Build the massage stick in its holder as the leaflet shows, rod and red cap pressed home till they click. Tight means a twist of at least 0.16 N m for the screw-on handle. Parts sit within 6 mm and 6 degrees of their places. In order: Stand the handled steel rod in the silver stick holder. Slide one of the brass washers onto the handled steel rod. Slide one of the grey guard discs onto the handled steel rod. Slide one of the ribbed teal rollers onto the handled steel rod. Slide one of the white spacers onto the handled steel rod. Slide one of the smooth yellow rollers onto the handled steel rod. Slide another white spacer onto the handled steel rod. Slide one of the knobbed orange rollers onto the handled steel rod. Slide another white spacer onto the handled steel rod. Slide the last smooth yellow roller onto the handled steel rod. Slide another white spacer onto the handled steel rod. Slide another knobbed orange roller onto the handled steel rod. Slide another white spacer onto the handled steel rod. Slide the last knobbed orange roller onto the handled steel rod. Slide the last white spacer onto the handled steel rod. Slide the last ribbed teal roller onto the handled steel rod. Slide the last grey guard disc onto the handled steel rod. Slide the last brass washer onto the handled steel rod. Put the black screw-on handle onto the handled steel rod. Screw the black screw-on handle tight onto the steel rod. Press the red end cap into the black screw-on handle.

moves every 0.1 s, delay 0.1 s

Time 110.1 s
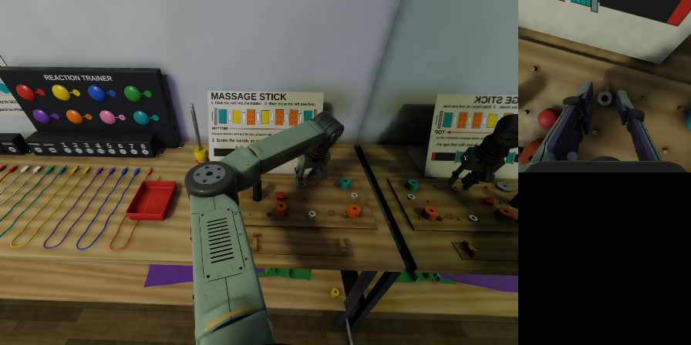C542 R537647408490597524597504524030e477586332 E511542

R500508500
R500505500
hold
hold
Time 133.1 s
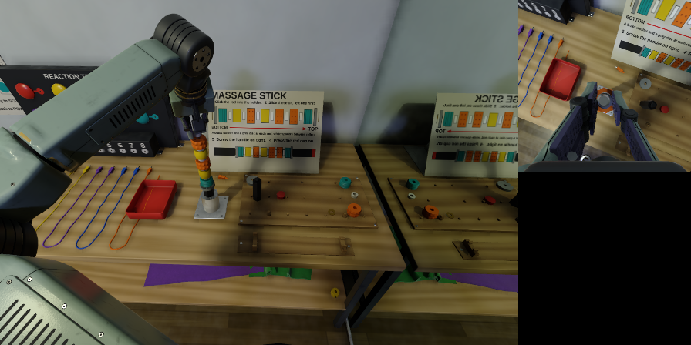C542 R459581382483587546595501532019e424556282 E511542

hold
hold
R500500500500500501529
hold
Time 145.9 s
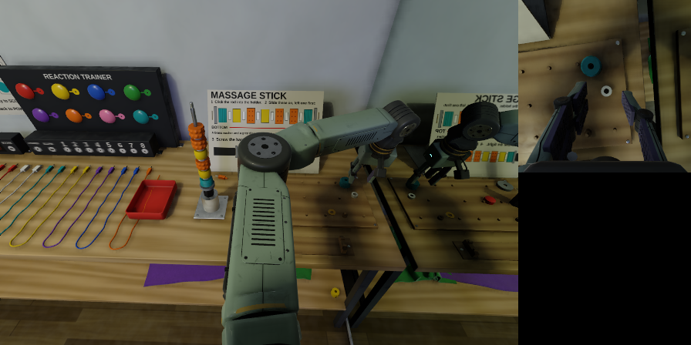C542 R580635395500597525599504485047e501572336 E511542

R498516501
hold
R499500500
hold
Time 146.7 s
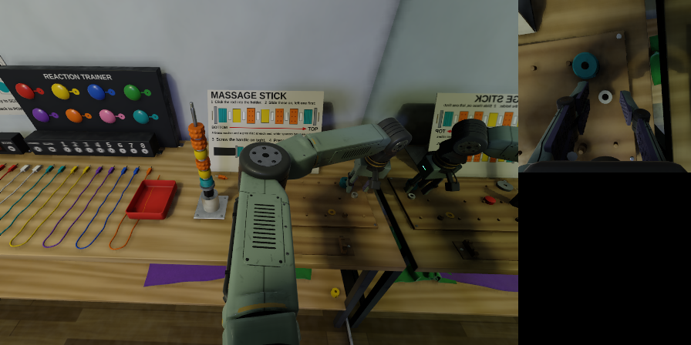C542 R580644395500597526599504485038e501578337 E511542

R500513500
R500510500
R500506500
hold
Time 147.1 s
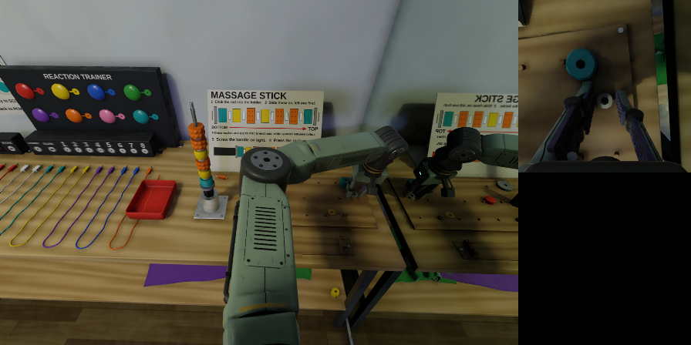C542 R580649395500597526599504485030e501580337 E511542

hold
R500501500500501499484
hold
R500501500500500500500
hold
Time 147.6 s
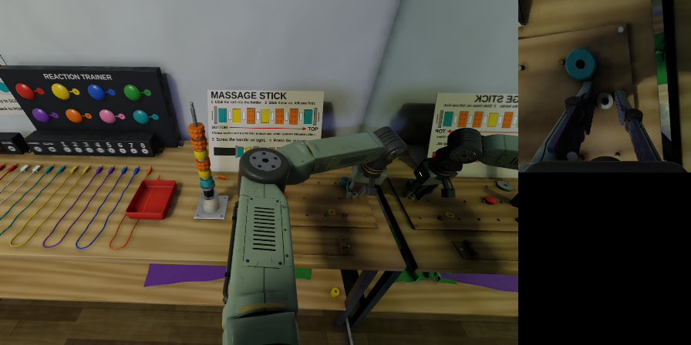C542 R580649395501597526599503484026e501581337 E511542

hold
hold
R500498500
R498484500500500500504
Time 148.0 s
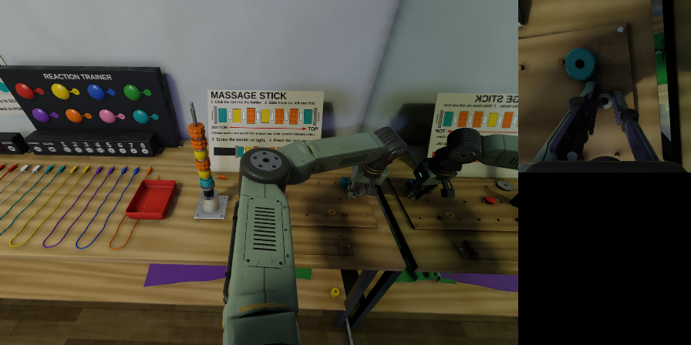C542 R580649395501597526599503484021e501581337 E511542

R493467500
R481458498500498500500
R469456497500497500500e469479496
R457457497500496500500e459480493
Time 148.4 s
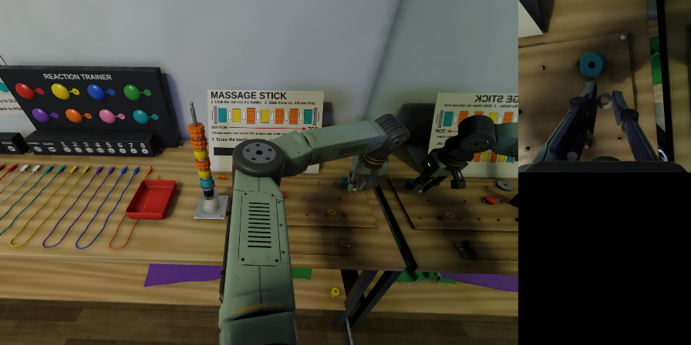C542 R577638395501596527599503485021e496575336 E511542

R452460496500495500500e458481491
R449460496500494500500
R450462496500495500500
R449462496500495500500
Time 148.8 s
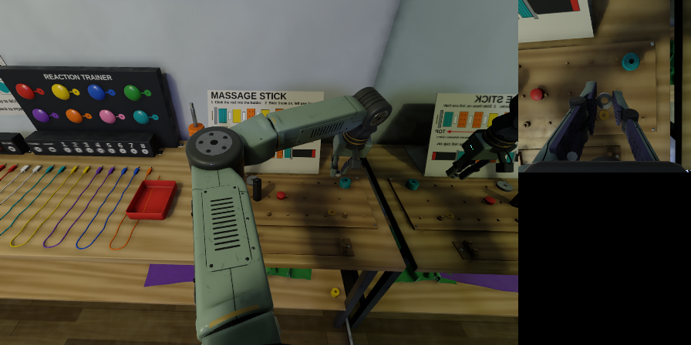C542 R557620393500596528600503492021e478566332 E511542

R448461496500495500500
R449461495500495500500
R450462496500495501500
R449461496500495501500
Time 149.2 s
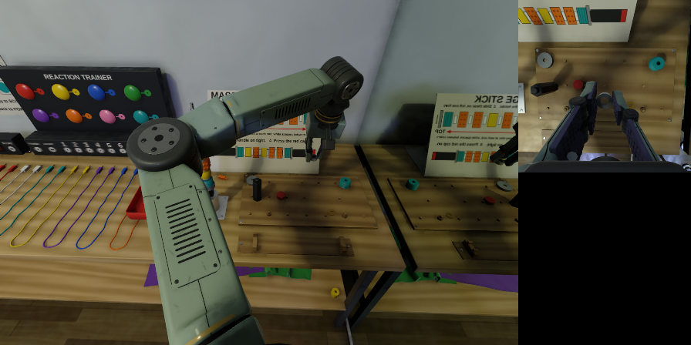C542 R535604391498596529600502499021e462558324 E511542

R450461496500495500500
R449461496500495500500
R448461496500495500500
R449462496500495500500
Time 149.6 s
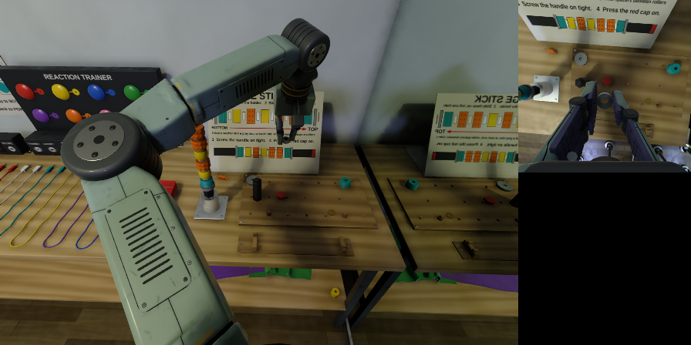C542 R514587389496596529600502506021e450551313 E511542

R449461495500495500500e483488478
R449460496501495500500e485489479
R450462496501495500500
R449463496500495501500
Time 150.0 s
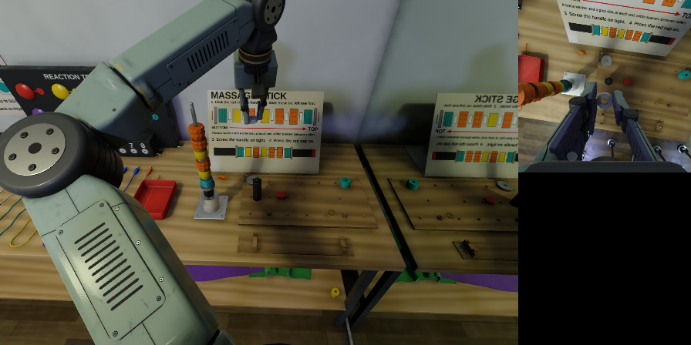C542 R492570386495595530599501513021e442545303 E511542

R450465495500495501500
R455474496501496500500
R458481497501497500500
R464490497
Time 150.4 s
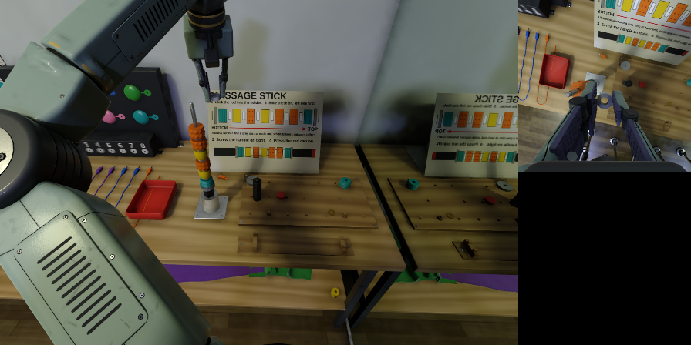C542 R471556384493595530598501520021e438540296 E511542

R472494498500499501500
R485498499500499501500
hold
hold
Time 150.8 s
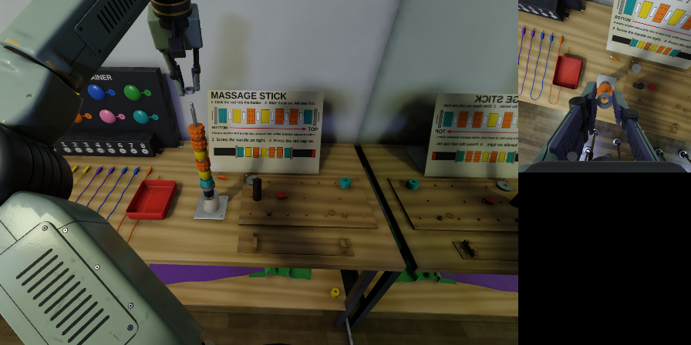C542 R459552383492595530598501522021e436540292 E511542

hold
R500507500
R500515499
R500518500
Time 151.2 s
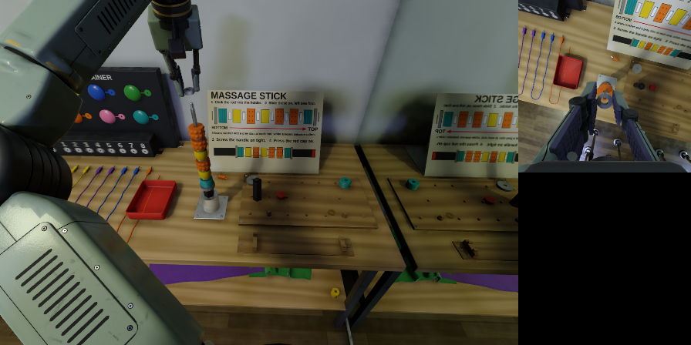C542 R459554383491595530598502522021e436540292 E511542

R500516500
R500517500
R500519500499500499500
R500524500497500499500
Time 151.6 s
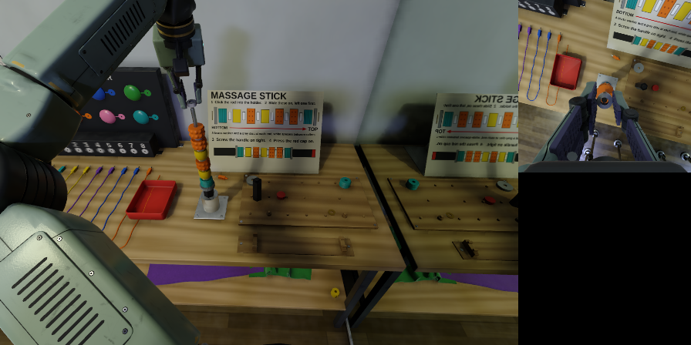C542 R459561383491595530598502522021e433544291 E511542

R500528500495500499500
R500525500496500499500
R500517500
R500508500
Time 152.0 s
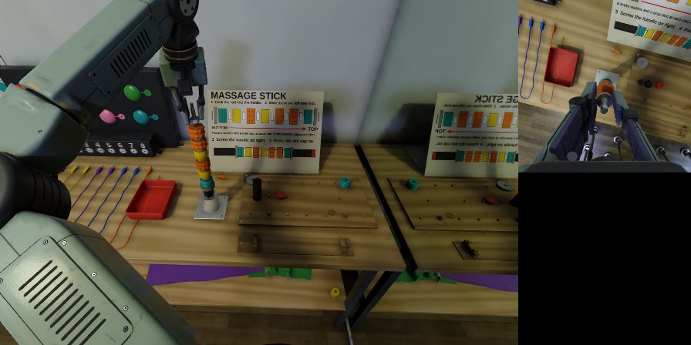C542 R459572383493597525598502522021e431549292 E511542

hold
hold
R500500500500500500525
hold
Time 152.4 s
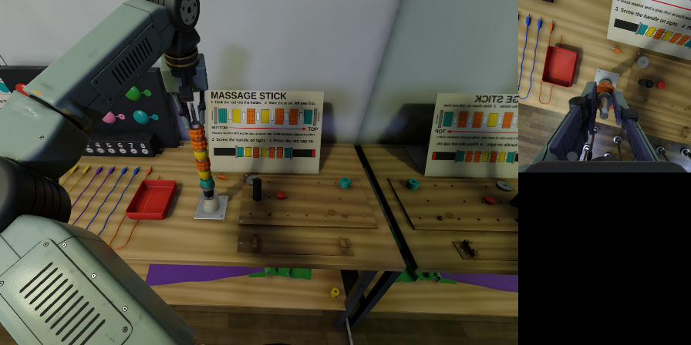C542 R459574383493597525598501522021e431550291 E511542

hold
hold
hold
hold
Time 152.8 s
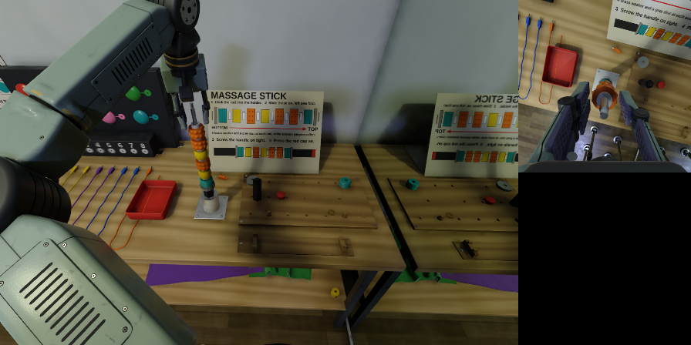C542 R459574383493597525598501522045e431550291 E511542

R502498490
R506496474
R512497462
R519503461501500500500
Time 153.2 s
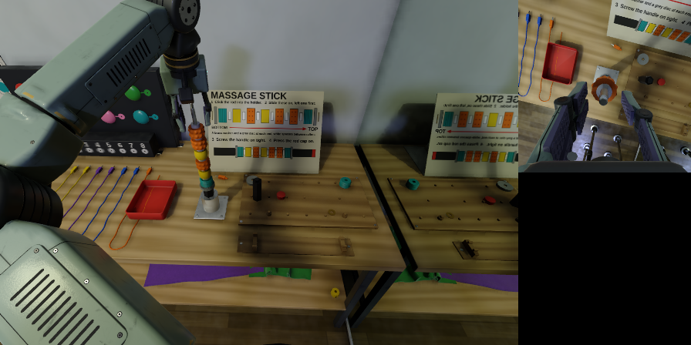C542 R460573378493597525598501522046e429550288 E511542

R530515472501501500500
R539529491502501500500
R546537505502501500500
R549538512502502500500
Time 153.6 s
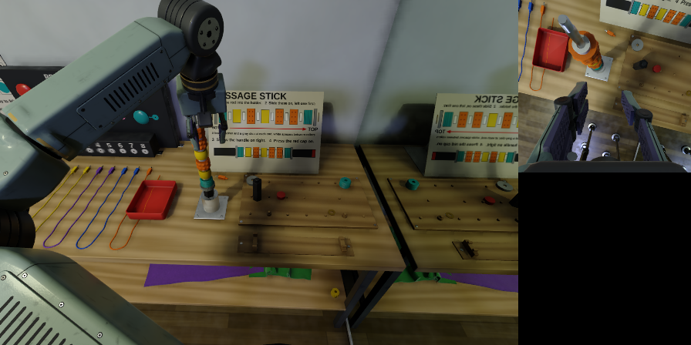C542 R473579367492596528598502521046e425552283 E511542

R552534516503502500500
R553530519504502500500e521509536
R555529521504502500500e525509538
R556529522504502500500e529510539
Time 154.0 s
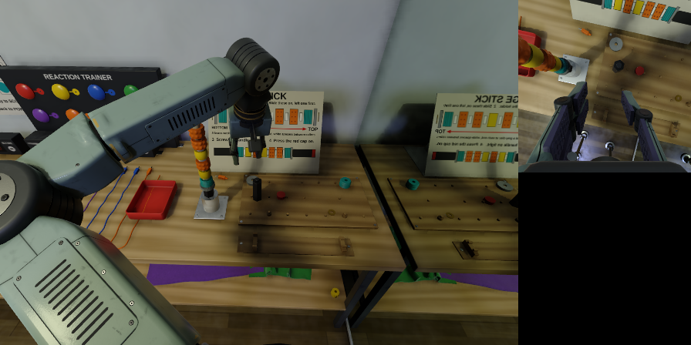C542 R494594374492594532598502519046e432555296 E511542

R555527523504502500500
R555526522504502499500
R555527522504502499500
R555528522504502500500
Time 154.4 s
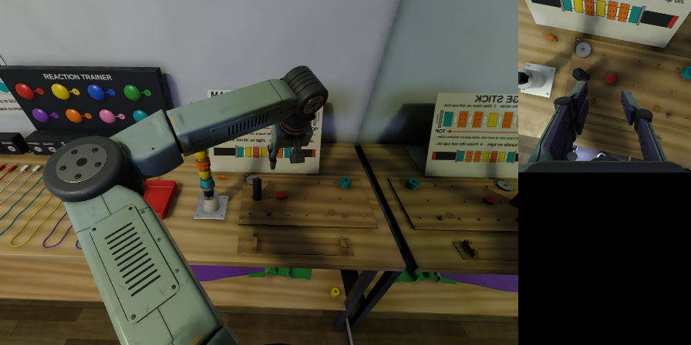C542 R518606383493593537599501516046e446559313 E511542

R554527522504501500500
R555526522504501500500
R555527522504502500500
R555527522504502499500e548519521
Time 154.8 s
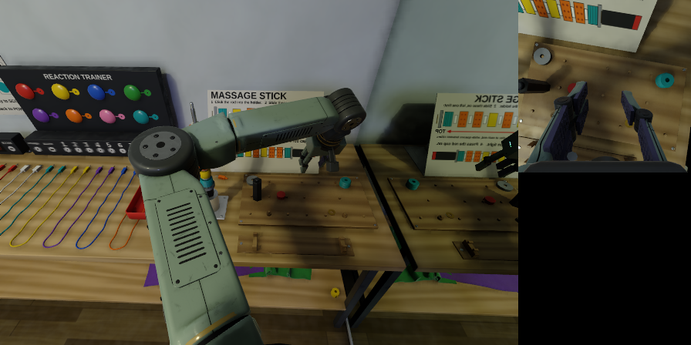C542 R541618393493591541599501515046e465563327 E511542

R554528522505502499500
R554530522505502500500
R547530519504502500500
R537530515503501500500
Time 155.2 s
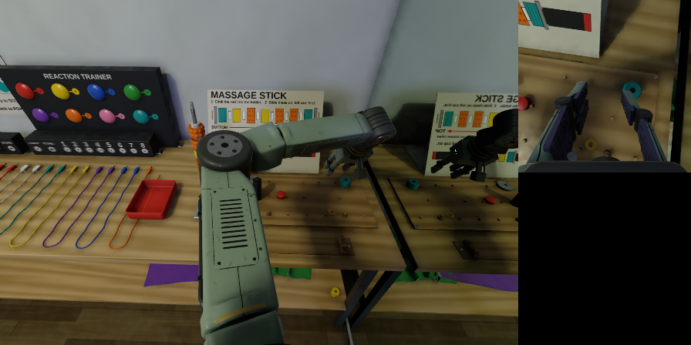C542 R564630402494589546599500512046e487571335 E511542

R522524510
R509512505
R501502502501501499500
R499499500
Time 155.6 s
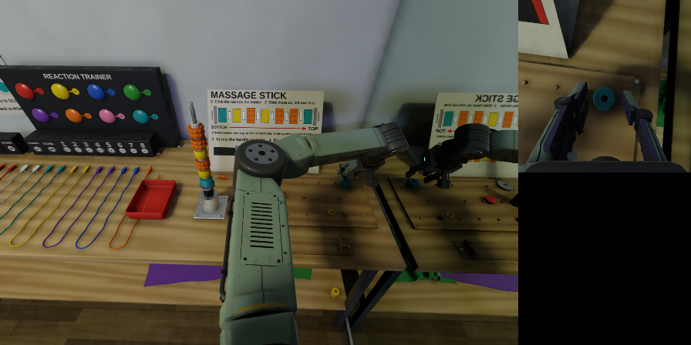C542 R575640407494587548599501511046e499576336 E511542

hold
hold
R500507501
R500514501
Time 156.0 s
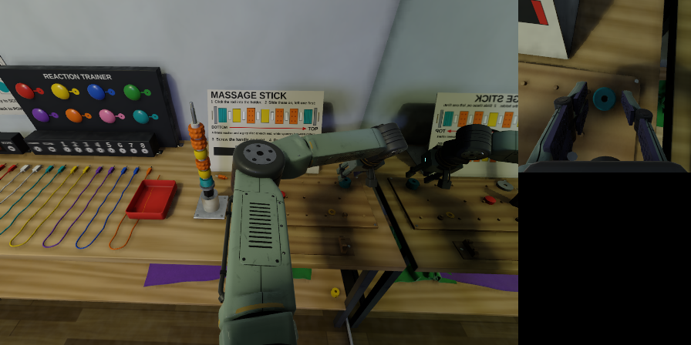C542 R575639407495587549599500510046e498576336 E511542

R500517500
R500515500
R500512500
R500508500
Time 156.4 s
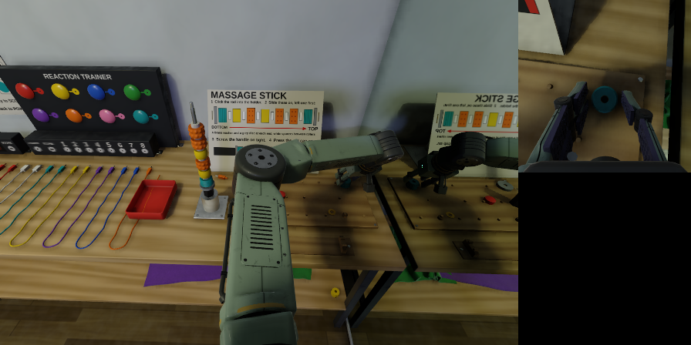C542 R575646407495587549599500510046e498579336 E511542

R500504500
hold
hold
R500500500500500500484
hold
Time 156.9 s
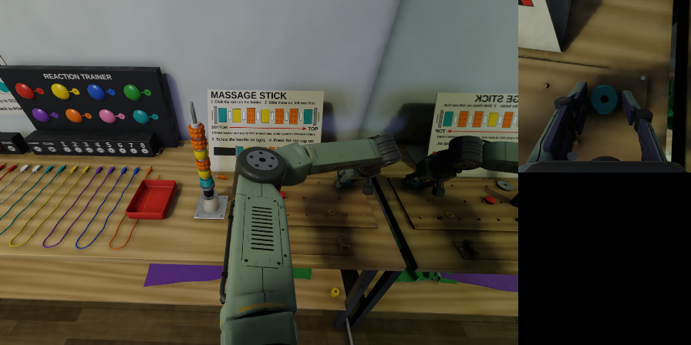C542 R575648407495587549599500510046e499580336 E511542

hold
hold
hold
hold
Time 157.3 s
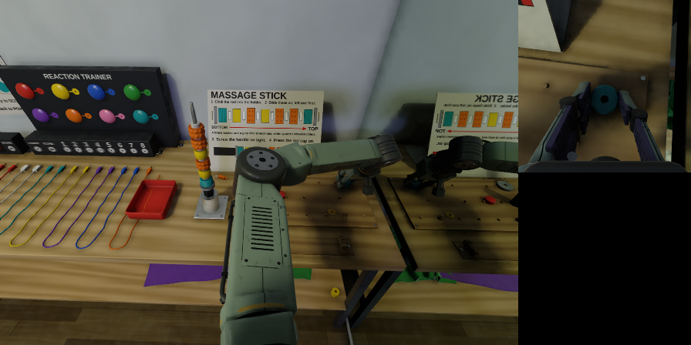C542 R575648407495587549599500510037e499580336 E511542

hold
R500500500500500500504
R499491500
R497476499
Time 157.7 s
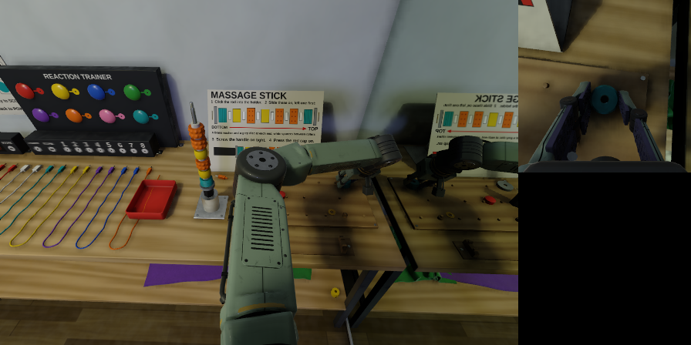C542 R575648407495587549599500510037e499580336 E511542

R488462498500499500500e487482499
R476456495e475478497
R464456493500499500500e464476494
R457459491e459478491
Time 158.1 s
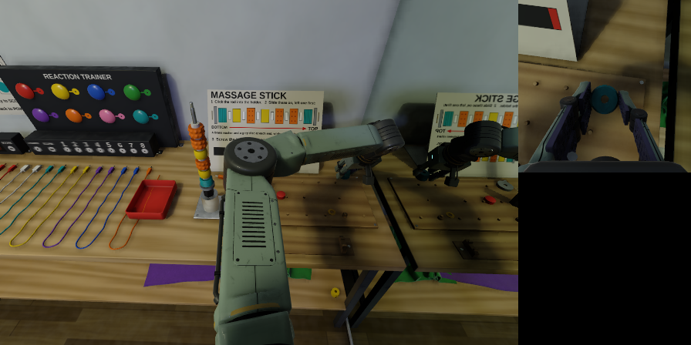C542 R570634406495587549599500511037e492573336 E511542

R452460491499498501500
R450461490
R450461490499498500500
R451461490
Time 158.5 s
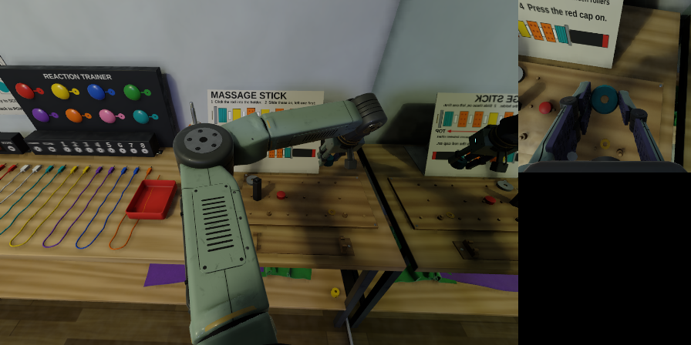C542 R550617402494587549599500513037e474564330 E511542

R452462490499498500500
R452462491500498501500e465485477
R450461491500498501500
R452462490499498500500
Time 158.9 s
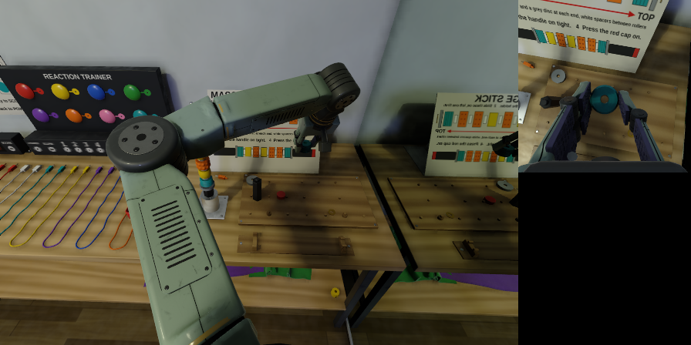C542 R530600397493587549599500515037e457556320 E511542

R450461490499498500500
R450460490
R451461491500498500500
R451461491
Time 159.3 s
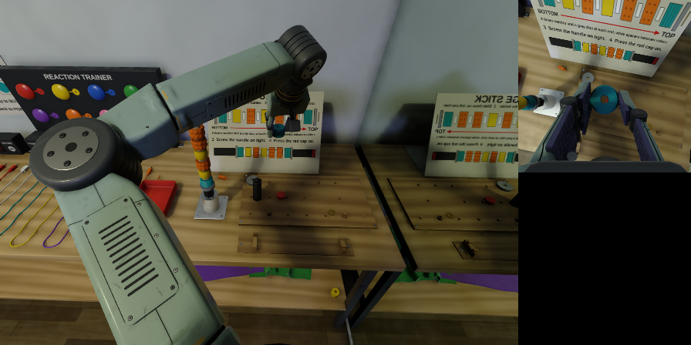C542 R509584393492587549599499517037e445550308 E511542

R452462490
R451461490499498501500e485492476
R452462491
R452464491500498500500
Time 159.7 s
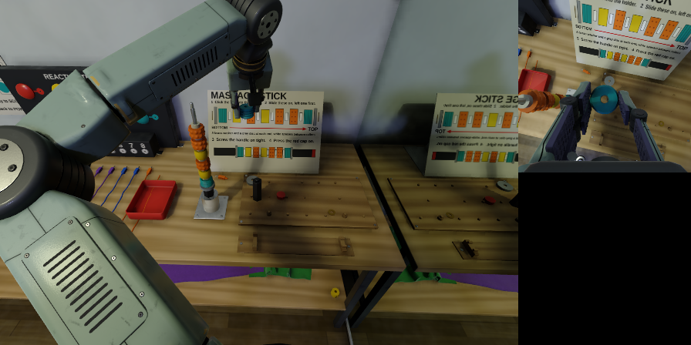C542 R488567388491587548598500519037e436545297 E511542

R455470491500498500500
R458478491
R463487493
R468492494
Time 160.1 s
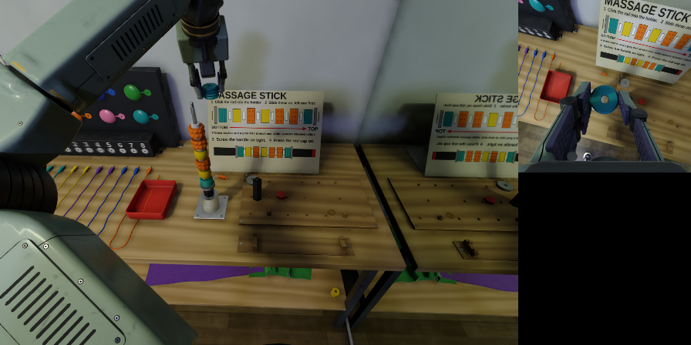C542 R469553384490587548598499521037e432543288 E511542

R480496496
R491499498
R498500500500499501500
hold
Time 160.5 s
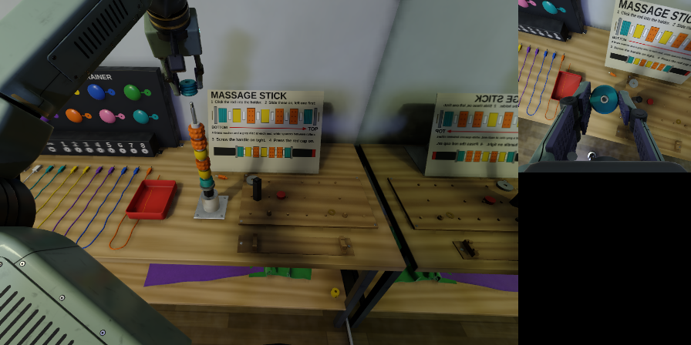C542 R459551382490587548598500522037e429543283 E511542

hold
R501509500
R501517500
R500519500
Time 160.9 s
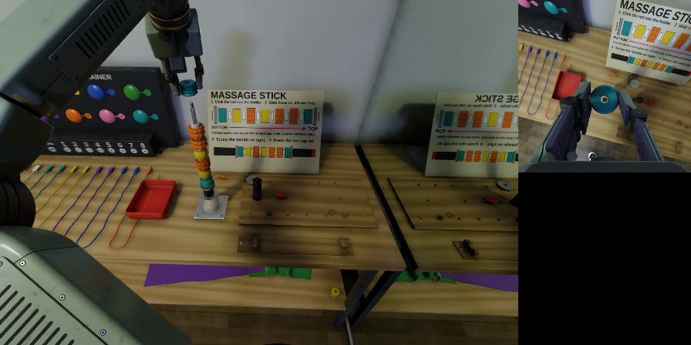C542 R459552382489587548597500522037e429544283 E511542

R500518500
R500523500
R500527500
R500525500
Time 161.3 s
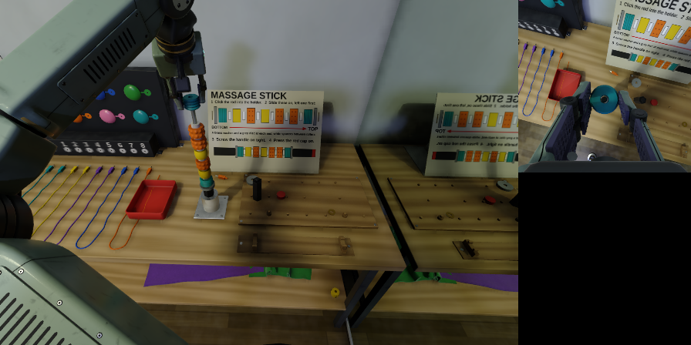C542 R460561382489587548597500522037e426548282 E511542

R500519500
R500511500
hold
hold
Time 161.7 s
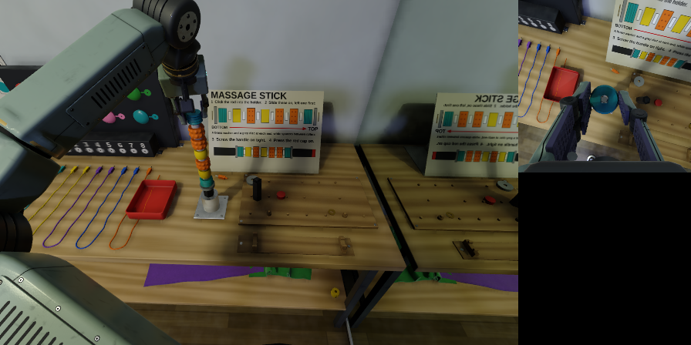C542 R459570382489587548597500522037e424552281 E511542

hold
R500499500500500500517
hold
R500500500
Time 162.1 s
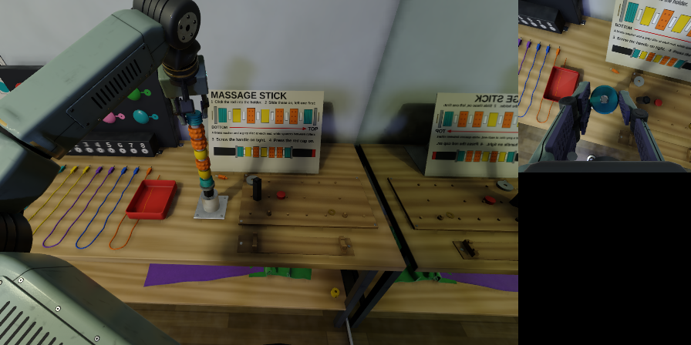C542 R459570382489587548597500522041e424552281 E511542

hold
hold
hold
R502498490
